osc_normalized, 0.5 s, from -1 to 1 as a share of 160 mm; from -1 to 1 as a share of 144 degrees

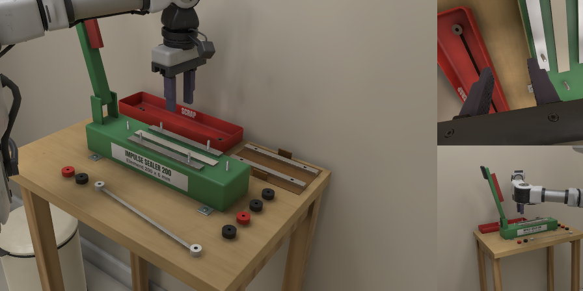R 790 86 123, 1 0 -100, -98 21 -1, 42. Base. Camera 76 -327 487, 79 36 -49, 43 -90 5

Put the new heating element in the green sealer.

[-0.701, -0.189, 0.002, 0.002, -0.001, -0.009, 0.24, 0.000, 0.000, 0.000]
